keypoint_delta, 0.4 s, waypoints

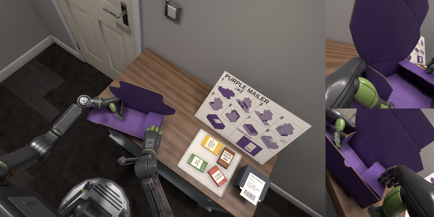R 9 887 248, 17 94 28, 4 -29 95, 61, tips 15 10 124, 21 86 125, 4 85 124, -13 85 122, -28 87 109. L -120 933 408, 76 43 -49, -63 29 -72, 87, tips 17 1 124, 20 -97 126, 4 -104 125, -13 -105 121, -28 -103 103. Base. Camera 1810, 6 91 42, 100 -7 0

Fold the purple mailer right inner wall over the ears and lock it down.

R530502517495501480419517480t500498500i500501500m501506502r500502500l500501500 L502502499495505499502501504t491503499i501502501m500500500r500500500l499499500
